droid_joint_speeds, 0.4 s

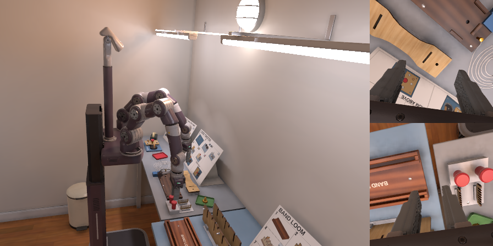R joints 51 25 30 107 -2 18 -49, 269 -447 162, -1 0 -100, 0 100 0, 34. L joints -31 41 19 85 0 35 60, 436 -40 170, -1 1 -100, -47 88 2, 76. Torso joints 825. Base. Camera -86 -1591 992, 30 90 -32, 95 -29 7

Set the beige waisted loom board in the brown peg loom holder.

[-0.71, 0.04, 0.04, -0.01, 0.02, -0.08, 0.67, 0.64, -0.13, 0.43, -0.13, -0.47, -0.01, 0.15, 1.41, 0.19, 0.000, 0.000, 0.000, 0.000]
